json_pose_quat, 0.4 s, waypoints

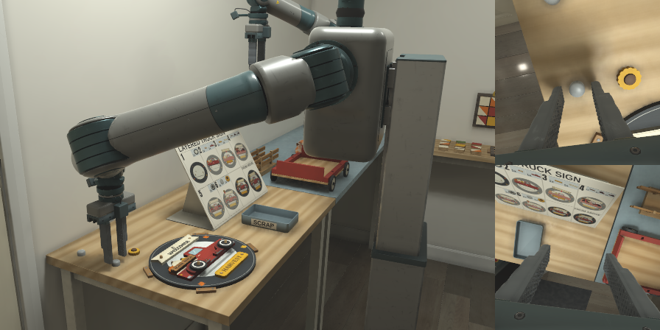R 435 -428 478, 0 0 -100, 0 -100 0, 75. L 606 205 29, 0 0 -100, -17 -98 0, 39. Base. Camera -116 1121 636, 33 -90 -29, -93 -36 2
{"right": {"position": [0.435, -0.428, 0.478], "rotation": [0.000, 1.000, 0.001, 0.001], "gripper": 0.075}, "left": {"position": [0.606, 0.205, 0.029], "rotation": [0.001, -0.996, 0.087, 0.003], "gripper": 0.039}, "base": [0.000, 0.000, 0.000]}

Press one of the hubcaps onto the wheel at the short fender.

{"left": {"position": [0.606, 0.205, 0.015], "rotation": [0.000, -0.996, 0.084, -0.001], "gripper": 0.040}}
